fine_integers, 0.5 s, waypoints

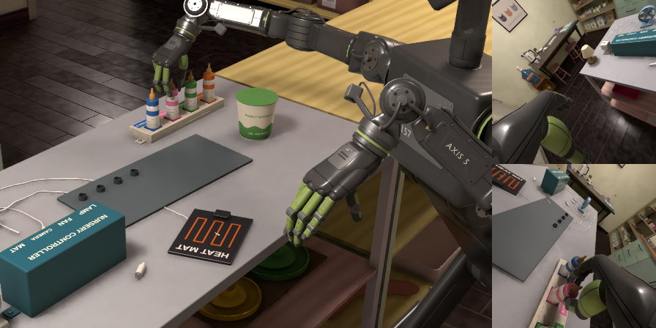R 371 -690 965, 1 0 -100, 92 39 1, 23, tips 15 27 124, 24 64 126, 6 66 125, -10 41 57, -21 41 52. L 483 267 1155, 0 0 -100, -100 0 0, 96, tips 15 12 123, 21 -106 124, 4 -106 125, -13 -107 122, -28 -104 102. Base. Camera 1067 1164 1840, -39 -78 -48, -90 43 4
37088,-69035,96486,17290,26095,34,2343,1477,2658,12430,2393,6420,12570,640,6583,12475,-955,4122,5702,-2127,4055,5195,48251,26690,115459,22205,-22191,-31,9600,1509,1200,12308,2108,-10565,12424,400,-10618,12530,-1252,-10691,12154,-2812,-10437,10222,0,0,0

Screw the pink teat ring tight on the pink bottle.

37227,-68836,96441,19666,24417,58,855,1747,4456,11940,2280,5508,12324,597,5908,12221,-1021,4278,5549,-2089,4064,5189,48203,26697,115472,22207,-22191,-7,9600,1508,1200,12308,2108,-10565,12424,400,-10618,12530,-1252,-10691,12154,-2812,-10437,10222,4,4,4
